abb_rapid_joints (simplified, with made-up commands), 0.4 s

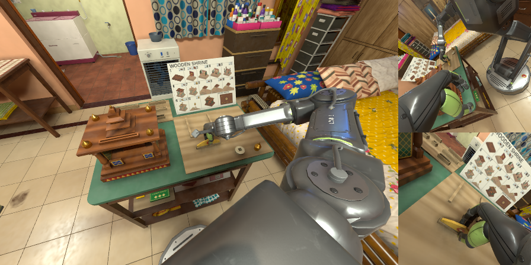R joints 76 75 -102 126 -148 65 -92, 416 -323 816, -1 0 -100, 95 -31 -1, 17, tips 15 31 124, 23 63 125, 5 64 126, -10 41 65, -22 40 58. L joints 123 71 -113 102 137 -86 -73, 367 291 1039, -2 1 -100, 23 97 0, 33, tips 15 -23 124, 24 -71 125, 6 -71 126, -10 -40 66, -21 -39 60. Torso joints 383. Base. Head -34 48. Camera 87 -44 1351, 55 -37 -74, -56 -83 0
T_ROB_R: MoveAbsJ [75.7,74.7,-102.4,126.1,-148.3,65.2,-92.1], v10, fine, tool0;
T_ROB_R: g_MoveTo 17.2;
T_ROB_R: Set_thumb [15.4,31.1,124.1];
T_ROB_R: Set_index [22.7,63.0,125.3];
T_ROB_R: Set_middle [5.0,63.7,125.5];
T_ROB_R: Set_ring [-9.7,40.7,64.7];
T_ROB_R: Set_little [-21.6,39.6,58.0];
T_ROB_L: MoveAbsJ [122.8,71.1,-112.9,102.0,137.3,-86.1,-72.8], v10, fine, tool0;
T_ROB_L: g_MoveTo 33.5;
T_ROB_L: Set_thumb [15.5,-22.6,124.3];
T_ROB_L: Set_index [23.9,-70.7,125.3];
T_ROB_L: Set_middle [5.9,-71.3,125.7];
T_ROB_L: Set_ring [-9.9,-40.4,65.9];
T_ROB_L: Set_little [-21.5,-39.1,59.6];
Set_torso [383.4];
Set_base [0.0,0.0,0.0];
Set_head [-34.0,48.0];

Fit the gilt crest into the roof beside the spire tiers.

T_ROB_R: g_MoveTo 0.6;
T_ROB_R: Set_thumb [16.0,42.4,123.2];
T_ROB_R: Set_index [21.6,57.3,124.8];
T_ROB_R: Set_middle [3.9,55.7,123.7];
T_ROB_R: Set_ring [-9.7,40.8,64.6];
T_ROB_R: Set_little [-21.5,39.6,57.0];
T_ROB_L: g_MoveTo 33.2;
T_ROB_L: Set_thumb [16.1,-23.4,124.2];
T_ROB_L: Set_index [23.8,-70.0,125.5];
T_ROB_L: Set_ring [-9.9,-40.4,65.7];
T_ROB_L: Set_little [-21.3,-39.0,58.9];
Set_head [-33.8,48.0];
